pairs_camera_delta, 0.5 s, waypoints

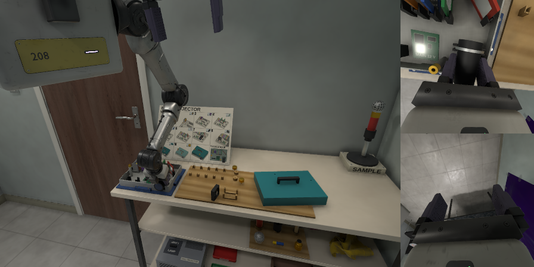R -22 -178 370, 16 86 47, 96 -3 -27, 94. L -174 211 983, 14 63 76, 97 7 -24, 43. Base. Camera 640, -4 -91 -41

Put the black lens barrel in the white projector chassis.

R: position x=+0 y=+1 z=+0 | L: position x=+0 y=+4 z=+2 rotation rx=+0.4 ry=+0.6 rz=-0.3 grip=-7 | base forward=+0 left=+0 turn_left=+0.0
